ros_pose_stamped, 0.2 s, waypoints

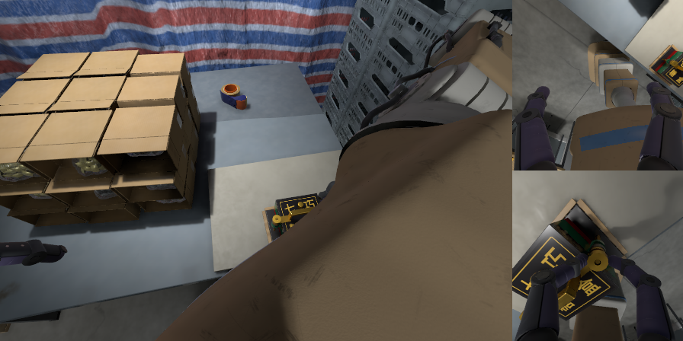R 58 -421 143, 0 0 -100, -99 -12 0, 24, tips 0 -20 147, 0 21 147. L 254 128 548, 0 0 -100, 0 -100 0, 126, tips 0 75 146, 0 -74 147. Base. Head -48 56. Camera 61 -55 774, 37 -41 -83, -74 -67 0
right_pose: {position: {x: 0.0585, y: -0.4214, z: 0.1431}, orientation: {x: -0.748, y: 0.664, z: -0.001, w: 0.000}}
right_gripper: {position: 0.0243}
right_thumb: {thumb_x: 0.0000, thumb_y: -0.0201, thumb_z: 0.1468}
right_index: {index_x: 0.0000, index_y: 0.0208, index_z: 0.1470}
left_pose: {position: {x: 0.2536, y: 0.1276, z: 0.5481}, orientation: {x: -1.000, y: 0.000, z: 0.001, w: 0.000}}
left_gripper: {position: 0.1261}
left_thumb: {thumb_x: 0.0000, thumb_y: 0.0746, thumb_z: 0.1460}
left_index: {index_x: 0.0000, index_y: -0.0740, index_z: 0.1466}
base: {forward: 0.0000, left: 0.0000, turn_left: 0.000}
head: {pan: -0.839, tilt: 0.977}

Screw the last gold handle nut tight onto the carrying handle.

right_pose: {position: {x: 0.0589, y: -0.4215, z: 0.1434}, orientation: {x: -0.589, y: 0.808, z: -0.001, w: 0.000}}
right_gripper: {position: 0.0067}
right_thumb: {thumb_x: 0.0000, thumb_y: -0.0081, thumb_z: 0.1412}
right_index: {index_x: 0.0000, index_y: 0.0021, index_z: 0.1394}
left_pose: {position: {x: 0.2538, y: 0.1275, z: 0.5481}, orientation: {x: -1.000, y: 0.000, z: 0.001, w: 0.000}}
